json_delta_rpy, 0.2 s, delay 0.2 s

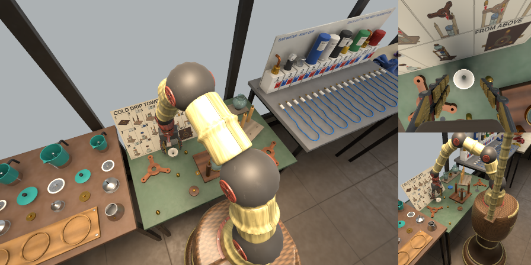R 581 101 64, -1 -1 -100, -20 -98 1, 74. Base. Head -23 55. Camera 47 166 961, 53 -23 -82, -39 -92 0

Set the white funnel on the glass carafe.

{"arm": {"position": {"x": -0.2, "y": 1.6, "z": -9.9}}}
